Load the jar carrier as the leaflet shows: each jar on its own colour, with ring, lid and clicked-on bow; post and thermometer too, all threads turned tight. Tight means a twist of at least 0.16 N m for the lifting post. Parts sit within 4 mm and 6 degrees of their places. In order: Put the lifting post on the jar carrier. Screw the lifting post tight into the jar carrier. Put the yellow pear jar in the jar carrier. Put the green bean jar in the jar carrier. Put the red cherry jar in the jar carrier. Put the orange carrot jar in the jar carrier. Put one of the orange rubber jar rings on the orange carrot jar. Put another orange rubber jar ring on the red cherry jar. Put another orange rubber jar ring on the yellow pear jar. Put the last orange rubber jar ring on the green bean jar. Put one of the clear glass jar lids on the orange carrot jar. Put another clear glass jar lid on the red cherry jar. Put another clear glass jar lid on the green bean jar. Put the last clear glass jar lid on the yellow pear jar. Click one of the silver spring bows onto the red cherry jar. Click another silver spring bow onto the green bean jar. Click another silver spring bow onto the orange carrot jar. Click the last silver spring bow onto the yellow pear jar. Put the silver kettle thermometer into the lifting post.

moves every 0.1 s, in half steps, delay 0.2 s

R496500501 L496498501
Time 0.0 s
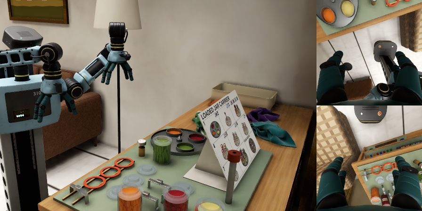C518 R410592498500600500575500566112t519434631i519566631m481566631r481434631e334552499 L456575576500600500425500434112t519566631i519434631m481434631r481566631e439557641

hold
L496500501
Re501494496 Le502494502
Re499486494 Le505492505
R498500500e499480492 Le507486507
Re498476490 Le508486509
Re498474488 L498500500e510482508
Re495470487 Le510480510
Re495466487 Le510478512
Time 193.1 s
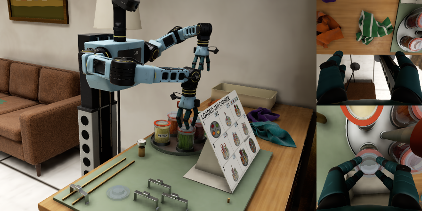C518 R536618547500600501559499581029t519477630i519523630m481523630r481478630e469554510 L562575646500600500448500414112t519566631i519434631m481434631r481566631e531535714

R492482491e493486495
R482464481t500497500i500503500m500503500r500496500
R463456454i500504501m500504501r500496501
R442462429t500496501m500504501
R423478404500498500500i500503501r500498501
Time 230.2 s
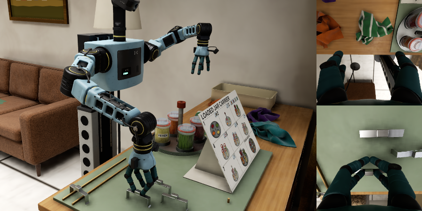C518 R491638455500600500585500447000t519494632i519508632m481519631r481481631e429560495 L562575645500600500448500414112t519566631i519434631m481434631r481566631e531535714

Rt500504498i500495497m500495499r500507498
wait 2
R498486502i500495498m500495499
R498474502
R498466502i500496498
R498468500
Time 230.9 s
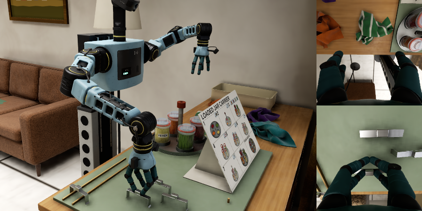C518 R491637455500600500585500447000t519495631i519508631m481518631r481483631e429560495 L562575645500600500448500414112t519566631i519434631m481434631r481566631e531535714

R498484500
R498502500
R498510500t500502498
hold
Rt500502499
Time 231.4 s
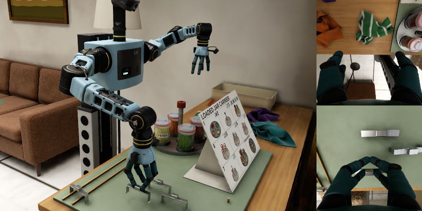C518 R491633455500600500585500447000t519495631i519508631m481518631r481483631e428559495 L562575645500600500448500414112t519566631i519434631m481434631r481566631e531535714

hold
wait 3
R500504502
R500510502502498500500
R500516502
R500516502
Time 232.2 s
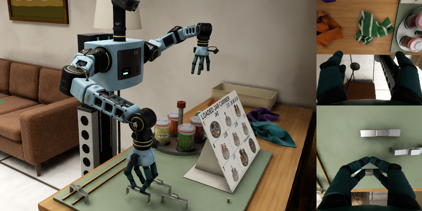C518 R491635455500600500585500447000t519495631i519508631m481518631r481483631e428560495 L562575645500600500448500414112t519566631i519434631m481434631r481566631e531535714

R498512500
hold
Rt500502499
Ri500497499
R498498502
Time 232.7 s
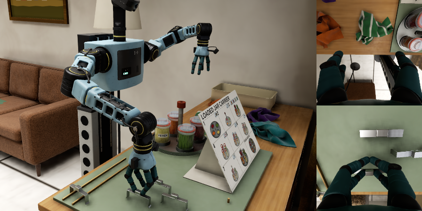C518 R491637455500600501585501448000t519495631i519508631m481518631r481483631e430561495 L562575645500600500448500414112t519566631i519434631m481434631r481566631e531535714

hold
Rt500500499i500499499m500496499r500504499
Rt500491501i500507500m500501500r500499500
Rt500482501i500516501m500505500r500494500
Rt500481501i500518501m500507500r500492500
Ri500513500m500506500
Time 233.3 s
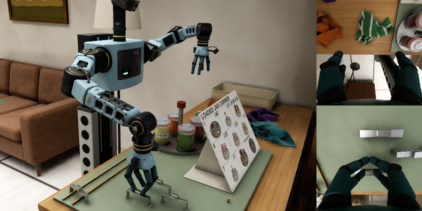C518 R491637455500600501585500448000t519493630i519509630m481518631r481483631e429561495 L562575645500600500448500414112t519566631i519434631m481434631r481566631e531535714

hold
Ri500502500
Rt500500499
Rt500501500i500499500
Rt500501500
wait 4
R498486502
R498470502
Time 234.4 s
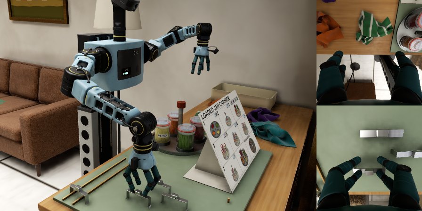C518 R491637455500600501585500448034t519475631i519525631m481525631r481475631e429561495 L562575645500600500448500414112t519566631i519434631m481434631r481566631e531535714

R498454502498502500500e495480497
R498448500e492476499
R498456502
R498472500
R498486500500502500500
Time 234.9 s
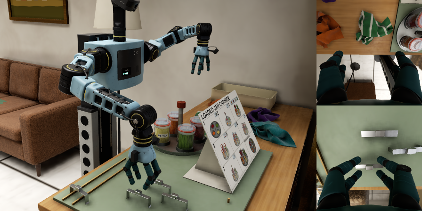C518 R491631455500600500585500447034t519475631i519525631m481525631r481475631e428558495 L562575645500600500448500414112t519566631i519434631m481434631r481566631e531535714

hold
hold
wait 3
R498500502
hold
hold
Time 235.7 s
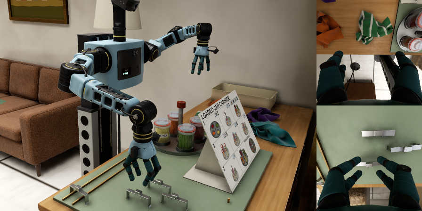C518 R491628455500600500584500446034t519475631i519525631m481525631r481475631e427557495 L562575645500600500448500414112t519566631i519434631m481434631r481566631e531535714

R498510502500498500500
R500522502
R500538502500496498500
R500544502
R500542502
R498532502
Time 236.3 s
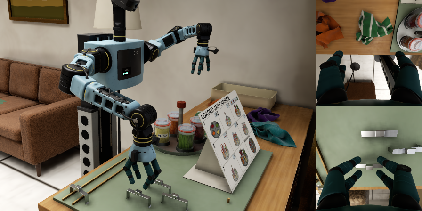C518 R491632455500600500585500448034t519475631i519525631m481525631r481475631e428558495 L562575645500600500448500414112t519566631i519434631m481434631r481566631e531535714

R498518502
hold
hold
Rt500505500i500495500m500495500r500505500
hold
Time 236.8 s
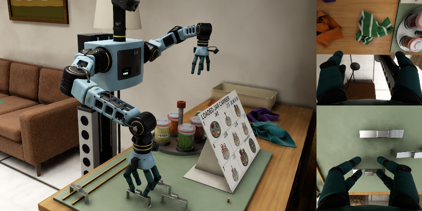C518 R491638455501600500585500448034t519475631i519525631m481525631r481475631e429560495 L562575645500600500448500414112t519566631i519434631m481434631r481566631e531535714

Rt500506500i500495500m500495500r500505500
Rt500506500i500495500m500495500r500505500
Rt500506500i500495500m500495500r500505500
Rt500506500i500495500m500495500r500505500
Rt500506500i500495500m500495500r500501500
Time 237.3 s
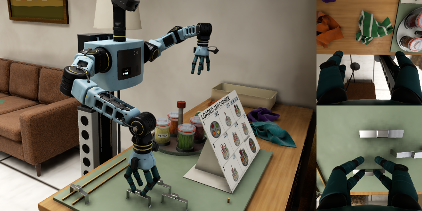C518 R491638455501600500585499448020t519483631i519519631m481519631r481481631e429560495 L562575645500600500448500414112t519566631i519434631m481434631r481566631e531535714

Rt500506500i500495500m500500499
Rt500506500i500495500
Rt500506500i500495500
Rt500505500i500495500
Ri500495500
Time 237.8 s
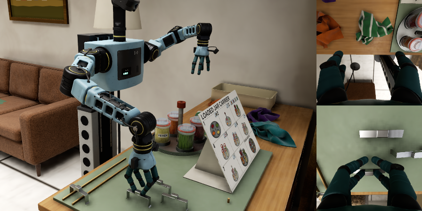C518 R491638455501600500585499448004t519492631i519512631m481518631r481482631e429560495 L562575645500600500448500414112t519566631i519434631m481434631r481566631e531535714

Ri500495500m500500501
Rt500504498i500494498m500495499r500507498
Rt500507496i500491495m500491497r500511496
Rt500504498i500496497m500495498r500506498
hold
Rm500496499
hold
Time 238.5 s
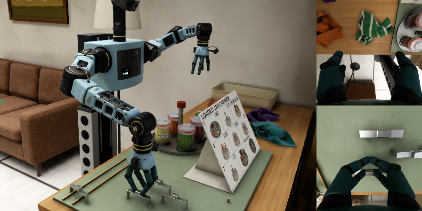C518 R491638455501600500585499448000t519496631i519508631m481518631r481483631e429560495 L562575645500600500448500414112t519566631i519434631m481434631r481566631e531535714

hold
R498486500
R498474500
R498466500t500502499
R498470502500500502500
R496486503i500496499
R498504500
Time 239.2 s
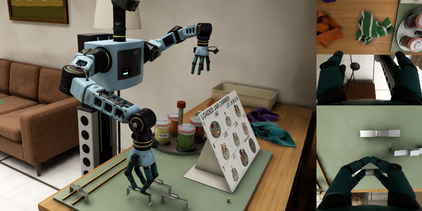C518 R491634455501600500585499448000t519496631i519508631m481518631r481483631e428559495 L562575645500600500448500414112t519566631i519434631m481434631r481566631e531535714

R498510500
Ri500496498
hold
hold
hold
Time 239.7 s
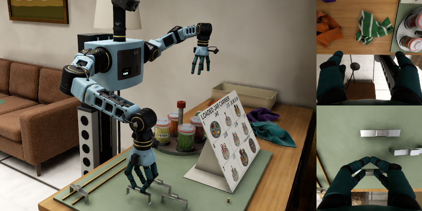C518 R491634455500600500585500448000t519496631i519508631m481518631r481484631e429559495 L562575645500600500448500414112t519566631i519434631m481434631r481566631e531535714

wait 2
R498504502
R498510502
R498514502
R498514502t500502499
R498510502i500497499
hold
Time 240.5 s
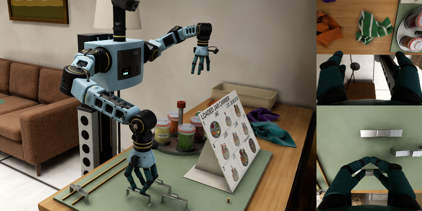C518 R491636455500600500585500448000t519496631i519508631m481518631r481484631e429560495 L562575645500600500448500414112t519566631i519434631m481434631r481566631e531535714

hold
Ri500497498
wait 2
Rt500499499i500499499m500496499r500503499
Rt500491500i500506500m500501499r500498499
Rt500482501i500515501m500505500r500493500
Rt500481501i500517501m500507500r500492500
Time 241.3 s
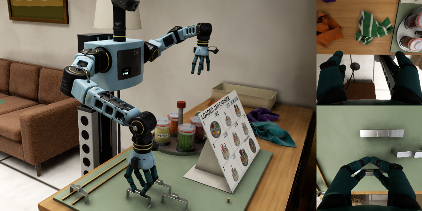C518 R491637455500600500585500448000t519495631i519509630m481518631r481483631e429560495 L562575645500600500448500414112t519566631i519434631m481434631r481566631e531535714

hold
Ri500506500
Rm500501500
Ri500499500
Rt500501500i500499500
hold
